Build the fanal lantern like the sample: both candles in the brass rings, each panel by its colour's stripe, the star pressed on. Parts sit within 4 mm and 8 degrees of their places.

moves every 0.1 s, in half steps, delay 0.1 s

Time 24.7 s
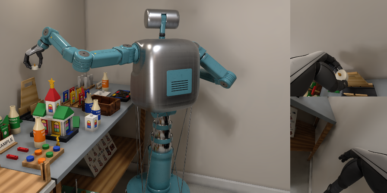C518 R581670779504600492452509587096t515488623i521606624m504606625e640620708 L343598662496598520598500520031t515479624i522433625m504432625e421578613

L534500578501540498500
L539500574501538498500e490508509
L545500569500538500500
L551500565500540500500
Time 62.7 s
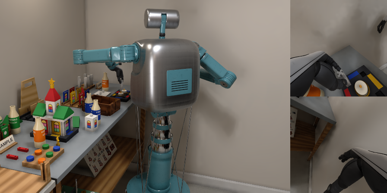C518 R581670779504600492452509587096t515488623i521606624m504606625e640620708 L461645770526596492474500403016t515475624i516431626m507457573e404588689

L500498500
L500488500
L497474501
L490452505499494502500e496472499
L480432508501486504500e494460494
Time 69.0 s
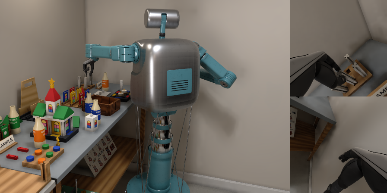C518 R581670779504600492452509587096t515488623i521606624m504606625e640619708 L396640796500600500596500472004t515468624i516440626m507456566e417582715

hold
hold
L500488500m500499499e498486499
L500474500
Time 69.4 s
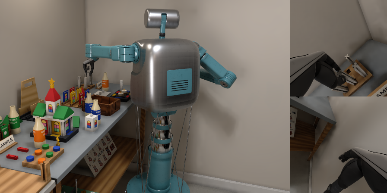C518 R581670779504600492452509587096t515488623i521606624m504606625e640620708 L396639796500600500596500472005t515468624i516440626m507456563e417581715

L500450500
L500430500
L500416500
L500420500
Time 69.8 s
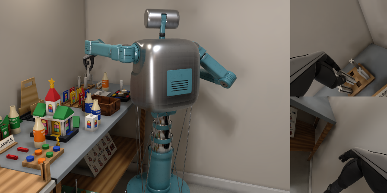C518 R581670779504600492452509587096t515488623i521606624m504606625e640620708 L396625796500600500596500472005t515468624i516440626m507455563e417574715

L500440500
L500462500
L500482500
hold
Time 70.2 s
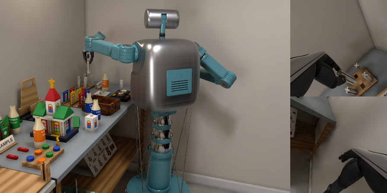C518 R581670779504600492452509587096t515488623i521606624m504606625e640620708 L396616796500600500596500472005t515468624i516440626m507455563e417570715

hold
B499501500
B495507496
L498500499t502490497 B487518489
B479530482
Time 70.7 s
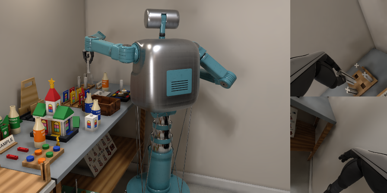C518 R581670778504600492452509587096t515488623i521606624m504606625e639620706 L396616796500600500596500471005t515468624i516440626m507455563e416570714

B473539477
B469544474
L500500500 B469545473
B471542475
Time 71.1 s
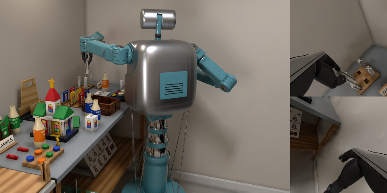C518 R578670753503600492459509591096t515488623i521606624m504606625e629620674 L394616785500600500593500464005t516467624i516440626m507455563e408570701

B476534480
B483523486
B492511493
hold
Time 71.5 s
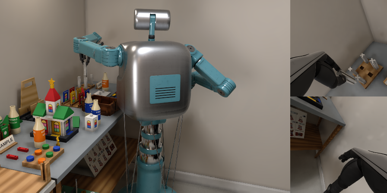C518 R574670736503600492464509593096t515488623i521606624m504606625e623620658 L393616778500600500591500459005t516467624i516440626m507455563e403570695

hold
hold
hold
hold
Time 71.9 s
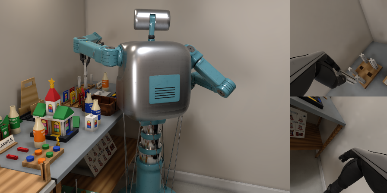C518 R574670736503600491464509593096t515488623i521606624m504606625e623620658 L393616778500600500591500459005t516467624i516440626m507455563e403570695

hold
L512500496
L526500486500502500500
L547500476502508501500
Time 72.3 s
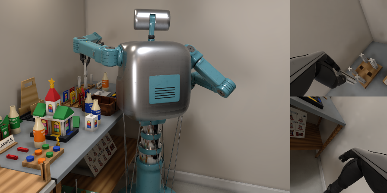C518 R574670736503600491464509593096t515488623i521606624m504606625e623620658 L395616778500600500591500459005t516467624i516440626m507455563e402570694

L564500470502516501500
L569502467504526501500
L564502470504534501500
L556504473504538499500
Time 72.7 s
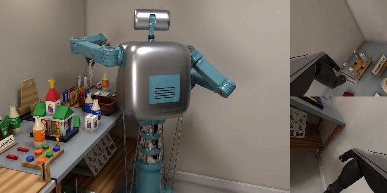C518 R574670736503600491464509593096t515488623i521606624m504606625e623620658 L406616772499600502586502449005t516467624i516440626m507455563e398571690

L552504474506538500500e475502470
L549504475506538500500e475500468
L547504476506538500500e482502474
L546506478504536499500e482506474
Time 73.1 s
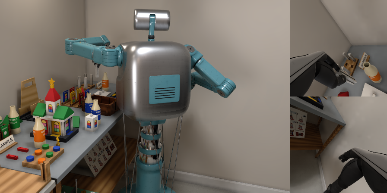C518 R574670736503600491464509593096t515488623i521606624m504606625e623619658 L419617766499600508565506425005t516467624i516440626m507455563e392571682

L543510479505538498500e480508472
L543510479505538498500
L542508479507538498500
L542510479507538498500
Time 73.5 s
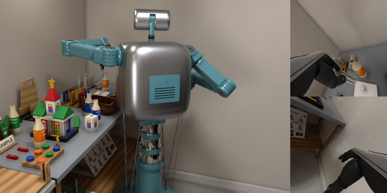C518 R574670736503600491464509593096t515488623i521606624m504606625e623620658 L427619762502599511545509411005t516467624i516440626m507455563e389573678

L542512479506538496500
L541516481506538496500
L543518479506538496500
L543522479504536495500
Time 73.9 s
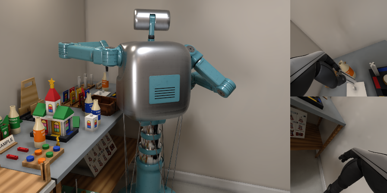C518 R574670736503600491464509593096t515488623i521606624m504606625e623620658 L436621758508599515519513403005t516467624i516440626m507455563e386576673

L543526479504536495500
L543536479506538496500e496514488
L542544479506536496500
L536550483503528497500
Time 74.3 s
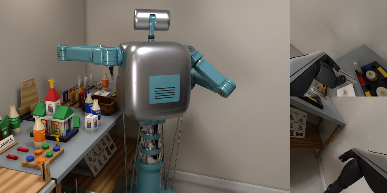C518 R574670736503600491464509593096t515488623i521606624m504606625e623619658 L447628753515598516489517402005t516467624i516440626m507455563e385580670

L528552487501520496500
L517544493
L508534496
L503524499500500500500
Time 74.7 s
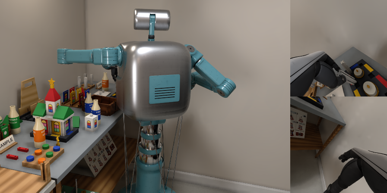C518 R574670736503600491464509593096t515488623i521606624m504606625e623620658 L452637750519597514477519404005t516467624i516440626m507455563e385585670

L500516500
hold
hold
hold
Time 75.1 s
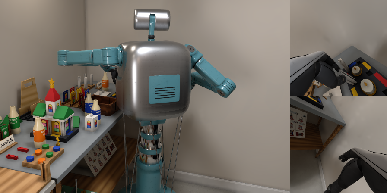C518 R574670736503600491464509593096t515488623i521606624m504606625e623620658 L452641750519597514477519404005t516467624i516440626m507455563e385587670

L500500500500502500500
L498504499502504501500
L498506499503506499500
L498506499
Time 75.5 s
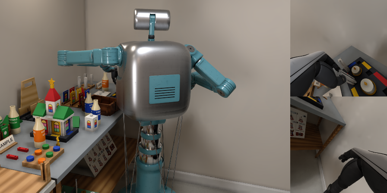C518 R574670736503600491464509593096t515488623i521606624m504606625e623620658 L452641750520597515475520405005t516467624i516440626m507455563e385587669

L500506500
L500506500
L498504499
L496502501
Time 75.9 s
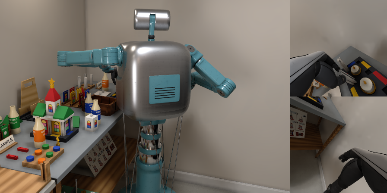C518 R574670736503600491464509593096t515488623i521606624m504606625e623620658 L452643750520597515474520405005t516467624i516440626m507455563e385588669

L498502499501500504500
L505502498501498509500
L512500496503498514500
L515500495503498514500
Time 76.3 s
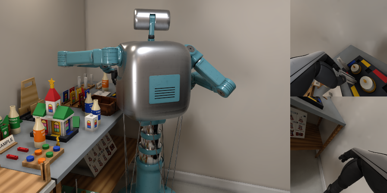C518 R574670736503600491464509593096t515488623i521606624m504606625e623620658 L453643750514598516474520405005t516467624i516440626m507455563e386589670

L515500495503498514500
L512500496504500512500
L508500496504500508500
L503500497499500504500
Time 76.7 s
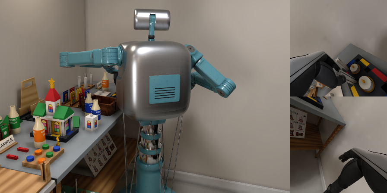C518 R574670736503600491464509593096t515488623i521606624m504606625e623620658 L455643749506598519473520406005t516467624i516440626m507455563e387589673

L503502503493500502500
L503502510489500502500
L504504512488500504500
L504506512488500504500e511482527
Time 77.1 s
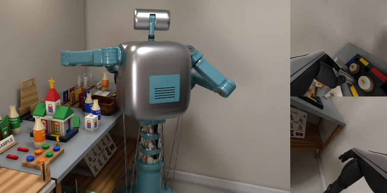C518 R574670736503600491464509593096t515488623i521606624m504606625e623620658 L455643750504599514473514405005t516467624i516440626m507455563e388588675

L502504511489500502500
L502504511489500502500
L502506511490500503500
L503508510490500503500
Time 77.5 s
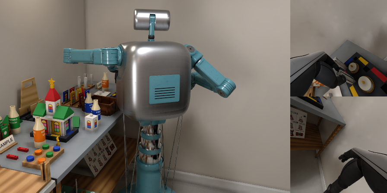C518 R574670736503600491464509593096t515488623i521606624m504606625e623620658 L456645752502600505473506404005t516467624i516440626m507455563e391585681

L504504508493500502500
hold
L500500500
hold
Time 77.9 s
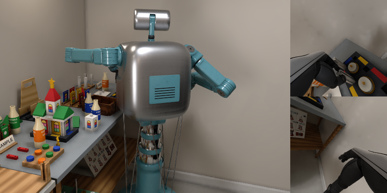C518 R574670736503600491464509593096t515488623i521606624m504606625e623620658 L456645753501600501473501404005t516467624i516440626m507455563e393585683

Lt501492498i501510497
Lt500497499i500504499
Lt500501500i500499500
Lt500501500
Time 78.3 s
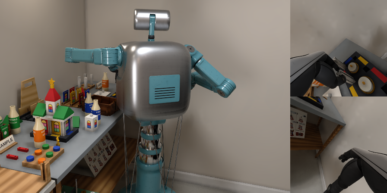C518 R574670736503600491464509593096t515488623i521606624m504606625e623620658 L456645753501600501473502404006t516468624i516440626m507455563e393585683

Lt500501500i500498500
Lt500502500i500498500
Lt500505500i500495500m500500501
Lt500506500i500493500m500500502
Lm500501507
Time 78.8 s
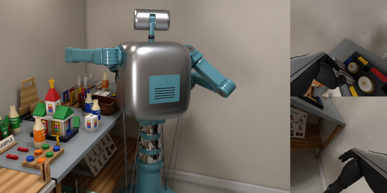C518 R574670736503600491464509593096t515488623i521606624m504606625e623620658 L456645753501600501473502404010t516471624i516436626m507455563e393585683

Lt499502500i499497500m499501509
Lm499501508
hold
L500498500m500500502
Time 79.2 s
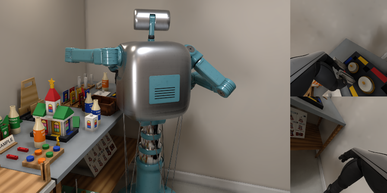C518 R574670736503600491464509593096t515488623i521606624m504606625e623620658 L456645753501600501473502404016t515475624i515431626m506457572e393585683

L500490500m500500502
L497478501
L485456507499500502500
L471438515501500503500
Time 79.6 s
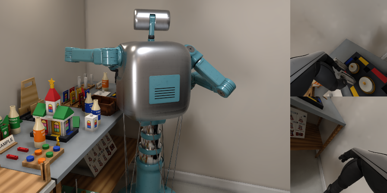C518 R574670736503600491464509593096t515488623i521606624m504606625e623620658 L456643753501600501473502404016t515475624i515431626m506457574e393584683

L449436524502500505500
L428446534501500509500e490460486
L415462542502500511500e492468487
L407476545502500511500
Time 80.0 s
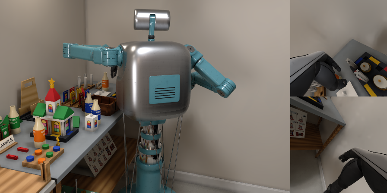C518 R574670736503600491464509593096t515488623i521606624m504606625e623620658 L443630759496600503473501404016t515475624i515431626m506457574e390574680

L405486545503500514500
L405492545503500514500
L407498547503500514500
L407504547503500514500
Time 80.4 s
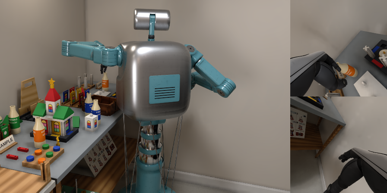C518 R574670736503600491464509593096t515488623i521606624m504606625e623619658 L425627768488599504472501404016t515475624i515431626m506457574e389573679

L407510545503500514500
L408516543504500512500
L416522540503500510500e514510520
L430530534501500509500
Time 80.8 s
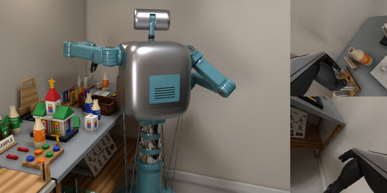C518 R574670736503600491464509593096t515488623i521606624m504606625e623619658 L405629778479597506472500404016t515475624i515431626m506457574e391576682

L449532524
L469534516
L482528508502500501500
L492520504
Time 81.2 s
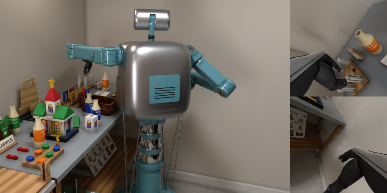C518 R574670736503600491464509593096t515488623i521606624m504606625e623620658 L393636784475597507472500404016t515475624i515431626m506457574e395580687

L498512499
hold
L500500500
hold
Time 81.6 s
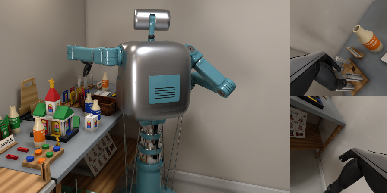C518 R574670736503600491464509593096t515488623i521606624m504606625e623620658 L393638784475597507472500404016t515475624i515431626m506457574e395581687

hold
L500508500
L500518500498500499500
L500528500
L499532502498498499500
L499528502
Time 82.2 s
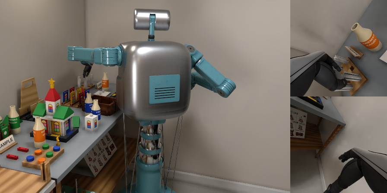C518 R574670736503600491464509593096t515488623i521606624m504606625e623620658 L393643784475597506472499404016t515475624i515431626m506457574e396584688

L500520500
L500510500
L500504500
hold
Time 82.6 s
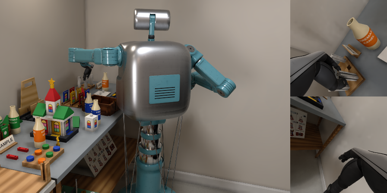C518 R574670736503600491464509593096t515488623i521606624m504606625e623620658 L392646784475597506473499404016t515475624i515431626m506457574e397585688

hold
Lt500499500i500503499
Lt500496500i500507499
Li500506500
Lt500496500
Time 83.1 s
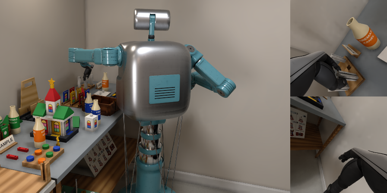C518 R574670736503600491464509593096t515488623i521606624m504606625e623620658 L392646784475597506473499404011t515472624i515436625m506457574e397585688

Lt500496500i500504500
Lt500496500i501506500
Lt500496500i501506500
Lt500499500i500501500
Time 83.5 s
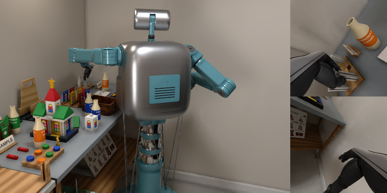C518 R574670736503600491464509593096t515488623i521606624m504606625e623620658 L392646784475597506473499404006t515469624i516439626m506457574e397585688

Lt500496499i500504498m500500499
Lt501491497i501508496m500500497
Lt501490497i502510497
L500496500m500500497
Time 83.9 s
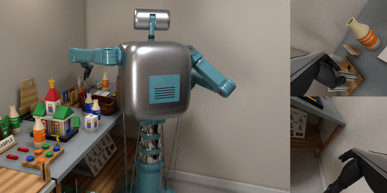C518 R574670736503600491464509593096t515488623i521606624m504606625e623620658 L392646784475597506473499404005t515469624i516441625m506457573e397585688

L500490500t501490497m500500497
L500480500i501510497m500500497
L500474500m500500497
L500474500
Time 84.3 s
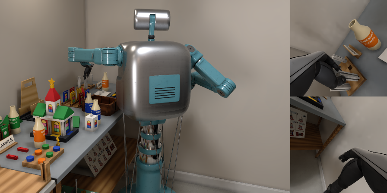C518 R574670736503600491464509593096t515488623i521606624m504606625e623620658 L392643784475597506473499404004t515468624i516440625m506456569e396583688

L500480500m500500497
L500488500
L500494500
Lm500500497
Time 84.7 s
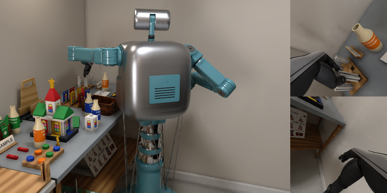C518 R574670736503600491464509593096t515488623i521606624m504606625e623620658 L392640784475597506473499404004t515468624i516440625m506456566e396582687

hold
hold
L500490500m500499498
L500476500
